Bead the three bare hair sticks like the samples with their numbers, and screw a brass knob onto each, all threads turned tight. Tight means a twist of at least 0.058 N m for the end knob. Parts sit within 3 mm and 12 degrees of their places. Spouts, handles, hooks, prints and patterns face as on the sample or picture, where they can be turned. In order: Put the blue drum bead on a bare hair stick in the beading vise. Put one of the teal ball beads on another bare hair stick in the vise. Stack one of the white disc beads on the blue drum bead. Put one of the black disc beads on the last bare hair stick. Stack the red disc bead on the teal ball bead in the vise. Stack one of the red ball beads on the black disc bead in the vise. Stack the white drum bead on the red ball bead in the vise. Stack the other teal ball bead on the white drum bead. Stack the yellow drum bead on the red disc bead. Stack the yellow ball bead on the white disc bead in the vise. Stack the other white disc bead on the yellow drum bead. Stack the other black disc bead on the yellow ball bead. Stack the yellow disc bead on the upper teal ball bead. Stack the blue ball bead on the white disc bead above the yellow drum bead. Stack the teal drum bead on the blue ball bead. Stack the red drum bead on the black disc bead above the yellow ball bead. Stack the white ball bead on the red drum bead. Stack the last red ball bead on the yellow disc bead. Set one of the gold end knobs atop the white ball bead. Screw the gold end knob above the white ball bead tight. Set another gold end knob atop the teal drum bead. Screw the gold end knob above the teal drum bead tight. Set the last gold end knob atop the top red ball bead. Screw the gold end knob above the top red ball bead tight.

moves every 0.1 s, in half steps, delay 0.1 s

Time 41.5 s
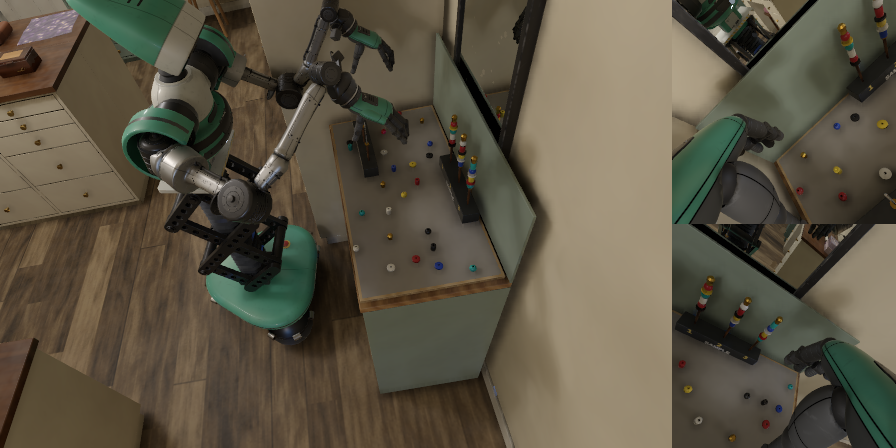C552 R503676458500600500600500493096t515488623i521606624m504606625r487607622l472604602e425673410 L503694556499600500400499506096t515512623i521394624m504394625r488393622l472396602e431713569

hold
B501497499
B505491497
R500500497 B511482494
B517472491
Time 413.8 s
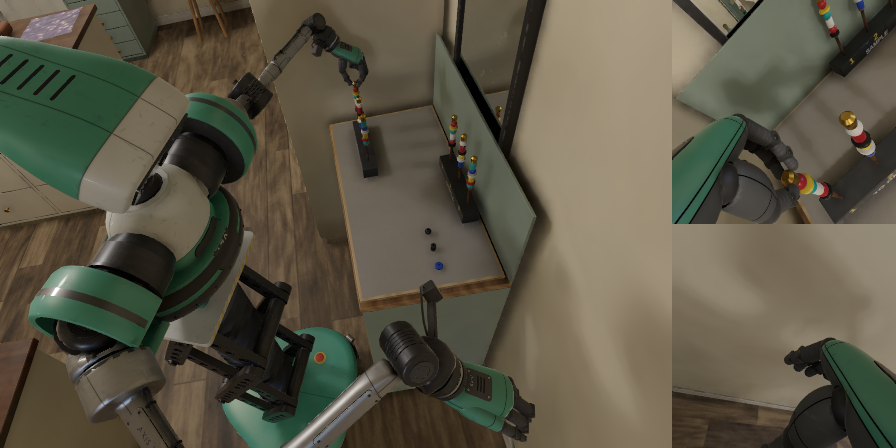C552 R531676299500600500597500476096t515488623i521606624m504606625r487607622l472604602e435654265 L487707561499600500400499502012t514467624i524439626m505440625r490458556l478459551e418666496

L500500497500398500500
L503500497501394498500t500500499m500500499e460524483
L501498498501392498500m500501499
L503498500500390500500
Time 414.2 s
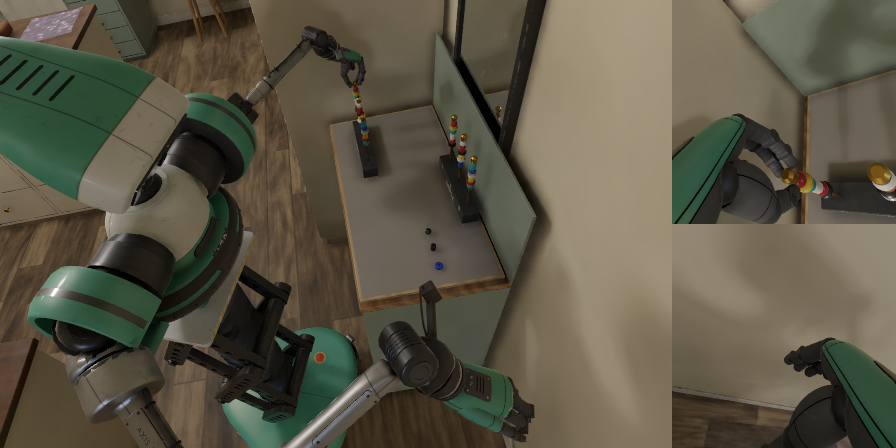C552 R531676299500600500597500476096t515488623i521606624m504606625r487607622l472604602e435654265 L487707560498600500423498436015t515467623i524437626m505438626r490458556l478459551e407674491

L503498500500388500500
L503500500500388500500
L503500500500388500500
L504500501499386502500e594460514
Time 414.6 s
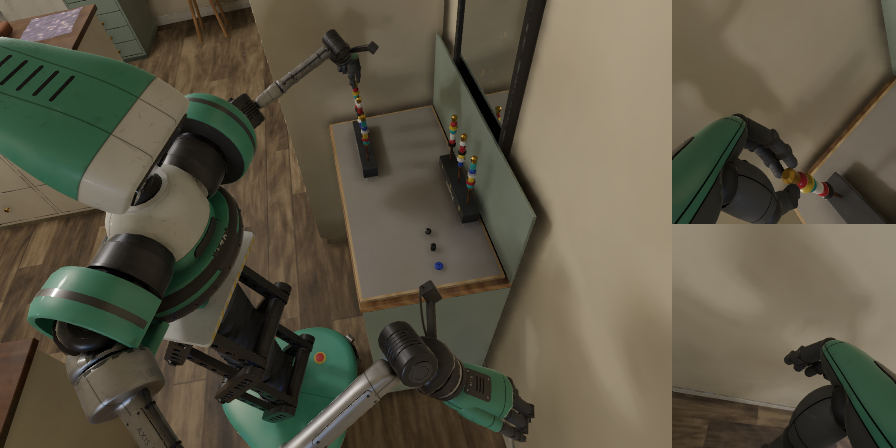C552 R531676299500600500597500476096t515488623i521606624m504606625r487607622l472604602e435654265 L487707560500600499493499400014t515467623i524437626m505439625r490458556l478459551e414675491

L504498501500390503500
L499496502500412503500
L497496500499438502500e562456503
L498496499499452502500
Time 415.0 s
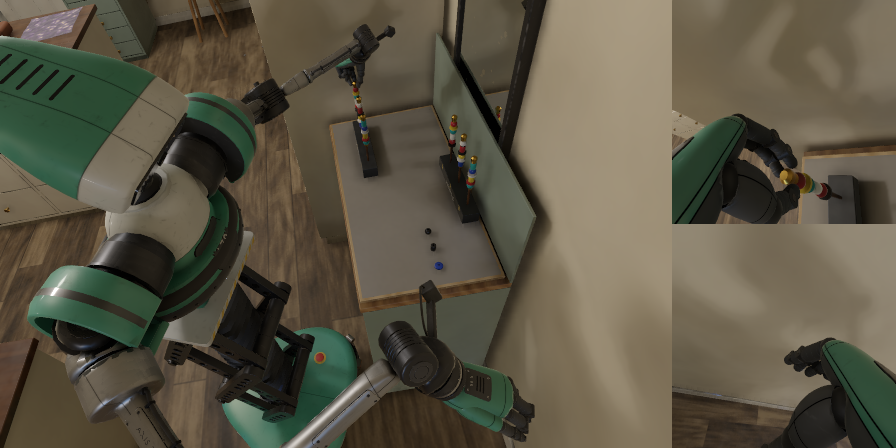C552 R531676299500600500597500476096t515488623i521606624m504606625r487607622l472604602e435654265 L488707560499600500563501423015t515467623i524437626m505438625r490458556l478459551e433666493

L499496502500456500500e551460497
L500498500500458500500
L499498502500470500500t500500501i500499500m500498500r500501501l500500501e540472491
L500498500r500501502
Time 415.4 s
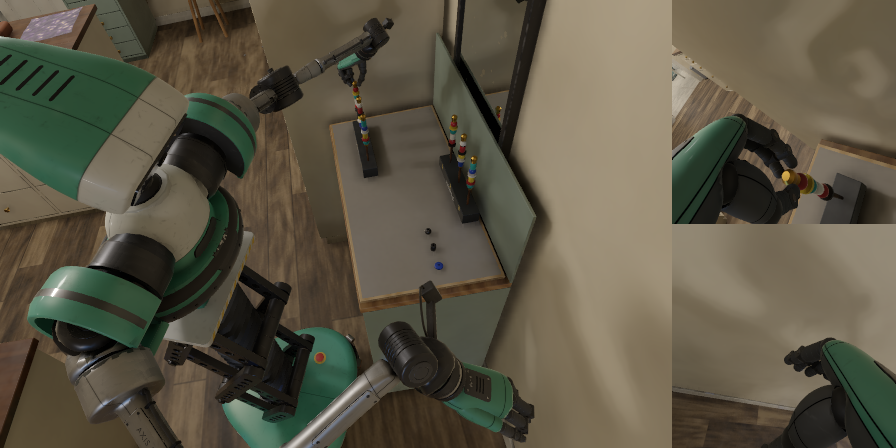C552 R531676299500600500597500476096t515488623i521606624m504606625r487607622l472604602e435654265 L487707560499600500585501448014t515467623i524437626m505439625r490458556l478459551e444659492

Lt500501501r500501504l501502502
Lr500501504l501502502
Lt500501501i499502500m501500501r500501507l501501506
Lt500497501i499506500m501504501r500501506l500500506
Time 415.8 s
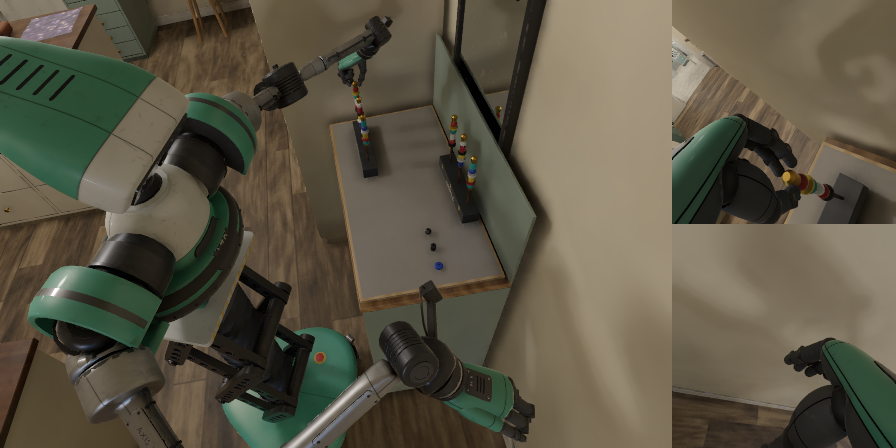C552 R531676299500600500597500476096t515488623i521606624m504606625r487607622l472604602e435654265 L487707561499600500588501453017t515468624i524436626m505437625r490459560l479461553e446657492

L501500498500502500500m501504500l500500505
L500500500500504500500t500495500i500506500m500506500
L500500500500504500500t500499499i500502499m500506499
L500500500500516500500t501494498i499504498m500503499
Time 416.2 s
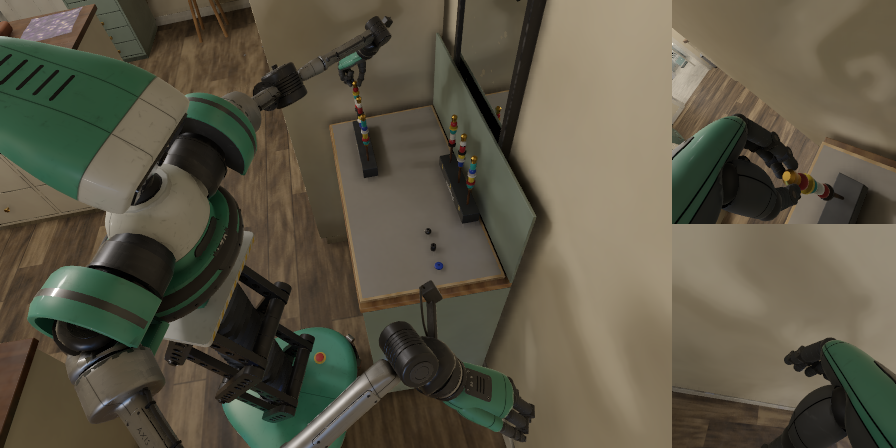C552 R531676299500600500597500476096t515488623i521606624m504606625r487607622l472604602e435654265 L487707560499600500588501452012t515467625i524440626m506440626r490460566l479461559e445657492

L501502498498532499500t501488496i499506497m500504497r500499498l500500498e457522512
L501500498498542499500i499507498r500500497l501500497e450534508
L500498500500544500500t501489497e452540502
L500498500500546500500t501488497i498508498m499505498r500500497l501499497
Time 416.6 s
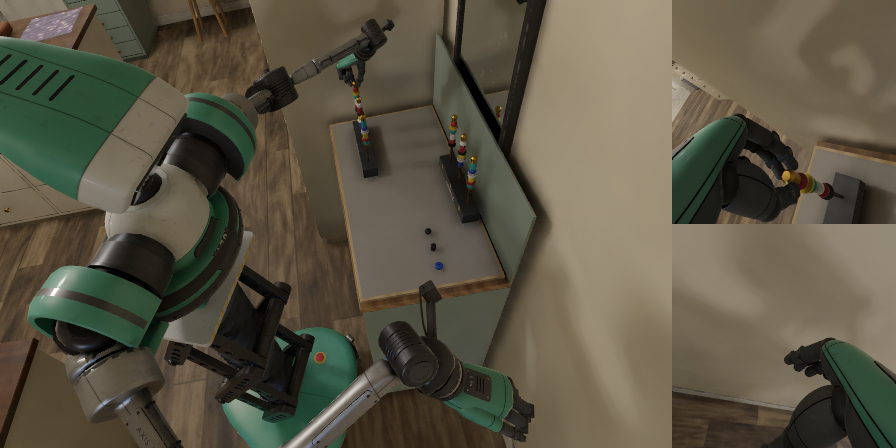C552 R531676299500600500597500476096t515488623i521606624m504606625r487607622l472604602e435654265 L487707560499600499576500435009t515465624i524440626m507441625r490460564l479461558e438661494

L500500500500564500500t501490497i498507498r500500497
L501500498500590500500l500500498
L498500499501606498500m500505498r500500497l500500498e410552484
L497498500500610497500t502489496i499508497l500500498
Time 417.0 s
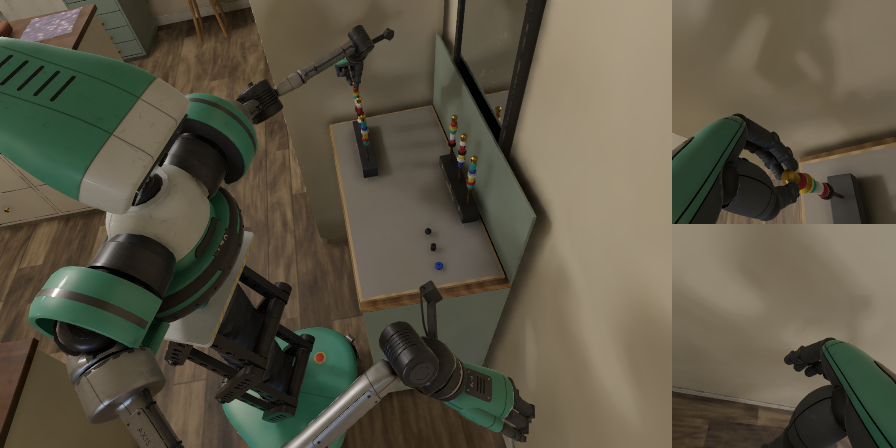C552 R531676299500600500597500476096t515488623i521606624m504606625r487607622l472604602e435655265 L487707560498600499537500407009t514464624i524440626m506441625r490460561l479460555e424669494

L497498500500612500500t502487496i499509497m500506497r500499497l500499498
L498500499500612500500t502486495m500506497l500499498
L498500499498612499500t501486495i498509497
L498498499498612499500r499499499l500499499
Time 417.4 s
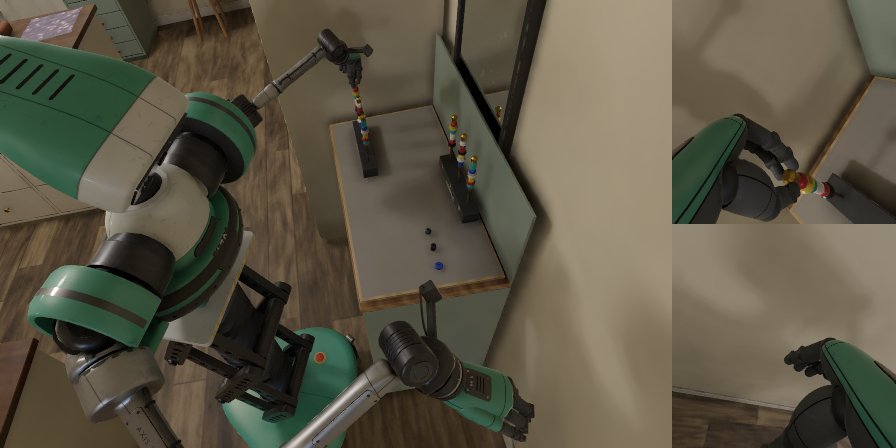C552 R531676299500600500597500476096t515488623i521606624m504606625r487607622l472604602e435654265 L487707561498600500457499410009t515465624i525441626m506442625r491459558l479460552e409675490

L498498499500612497500r499499499l500499499
L500500500498610499500
L500498500498600499500
L501498498498588499500t501487496r500498499
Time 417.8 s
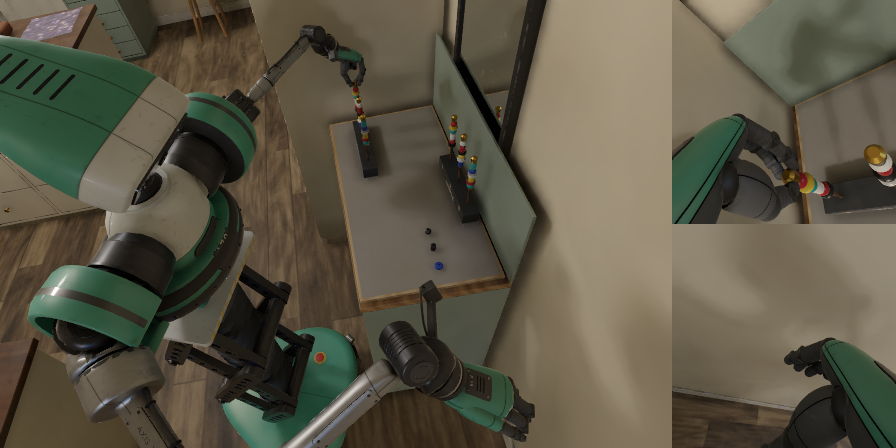C552 R531676299500600500597500476096t515488623i521606624m504606625r487607622l472604602e435654265 L487707561498600500405498469008t515464624i524440626m506441625r490458557l478458551e411671493

L501500498498578499500
L500498497498554499500
hold
Lt501488496i498508497m500505498
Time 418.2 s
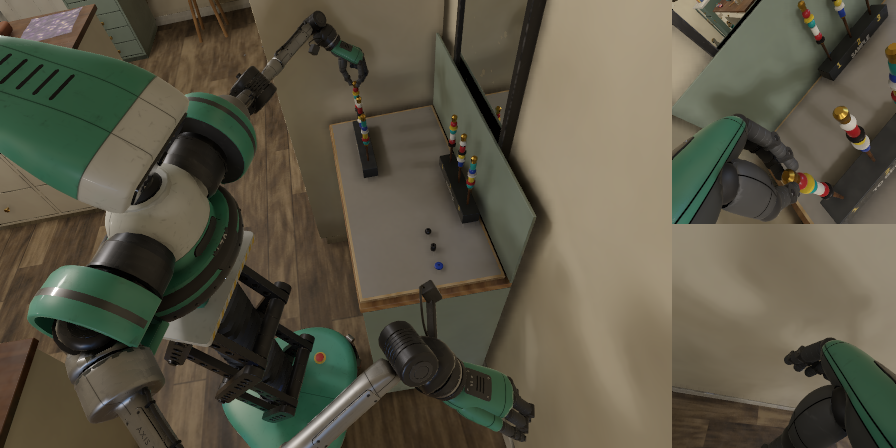C552 R531676299500600500597500476096t515488623i521606624m504606625r487607622l472604602e435654265 L487707561499600500403499523008t515465624i524441626m506442625r490457556l478458551e425659497

L497498497499500502500t501490497i498507498m500504499
Lt501489497
L498498499t502488496i498509497m500506497
Lt502487496
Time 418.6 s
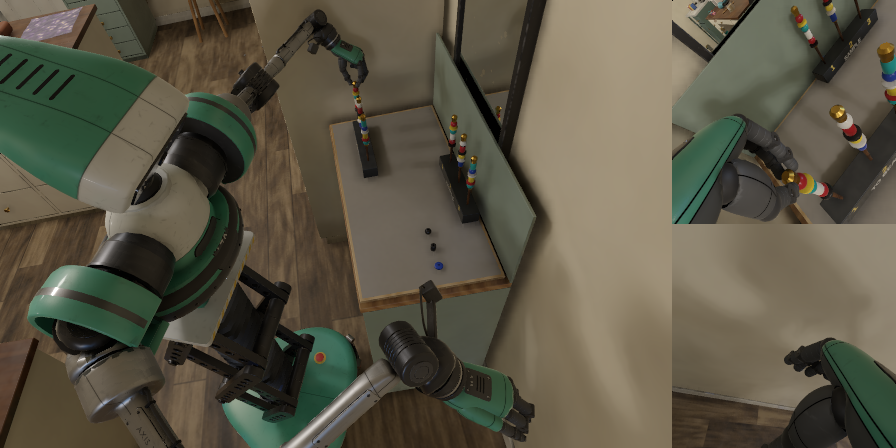C552 R531676299500600500597500476096t515488623i521606624m504606625r487607622l472604602e435654265 L487707561499600500403499525009t514465624i524440626m506441625r490457556l478458551e426658498

Lt502488496m500506497
Lt501494498i499504499m500502499
L500498497500496500500t500501500i500499500m500499500
L500500497500474500500t500501500i500499500m500499500
L500500497500446500500t500501500i500498500m500498500
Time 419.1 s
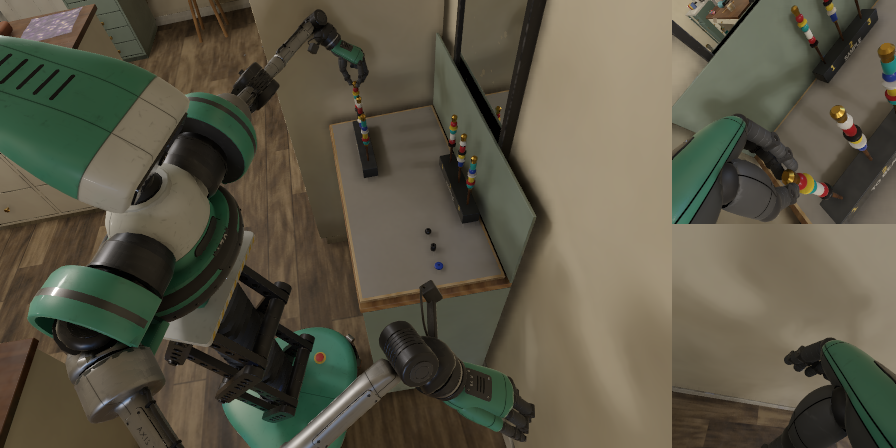C552 R531676299500600500597500476096t515488623i521606624m504606625r487607622l472604602e435654265 L487707561499600500403499524010t514466624i524440626m506441625r490457556l478458551e425659498

L497498497500428500500t500501500i500497500m500497500e420554482
L497498497500414500500t501503500i500496500m500496500
L500500497500402500500m500497500
L501498498501394498500m500498500
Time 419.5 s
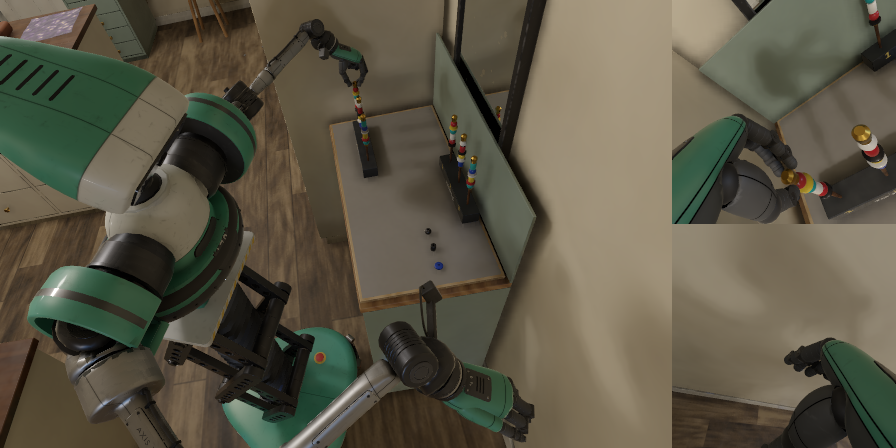C552 R531676299500600500597500476096t515488623i521606624m504606625r487607622l472604602e435654265 L486707561498600500403498476016t514468624i524437626m506437625r490457556l478458551e411669494

L504498498501392498500t500501500m500500501
L504500498500392500500m500501500r500502502l500501502
L506500499500390500500r500502504l501502503
L504498501500388500500r500501503l501502505
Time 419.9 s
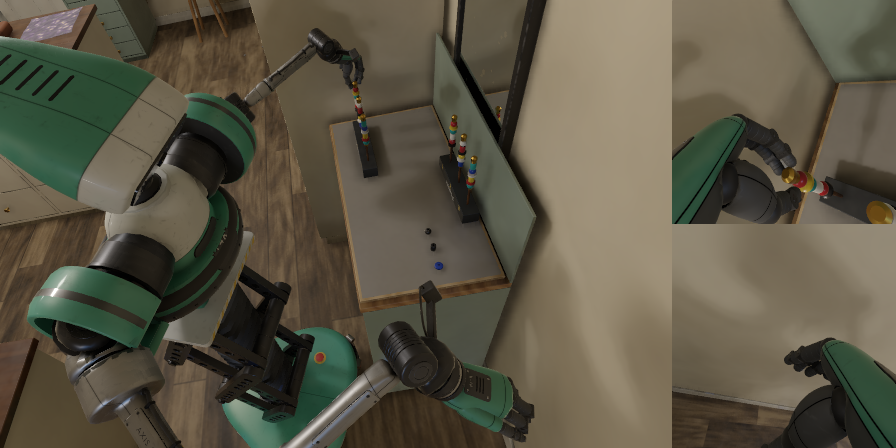C552 R531676299500600500597500476096t515488623i521606624m504606625r487607622l472604602e435654265 L486707560499600500448499414019t514470624i524435626m506436626r490457556l478459551e406673491

L504498501500386500500i500501500r500501506l500501503
L503500500499386502500i500501499l500500502e590464516
L503500500499386502500r500501505l500500502
L499496502500404503500t501500500m501500500r500500502
